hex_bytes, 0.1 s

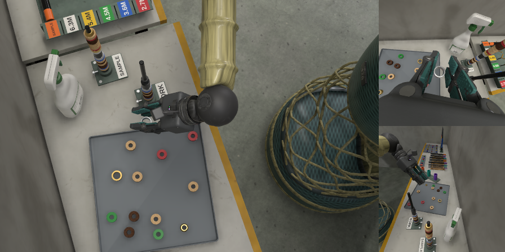R -84 1088 284, -71 70 5, 8 1 100, 26. Camera 1371, 2 97 24, 100 -2 0

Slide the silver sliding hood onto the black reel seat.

89A8E1799800800800FE3
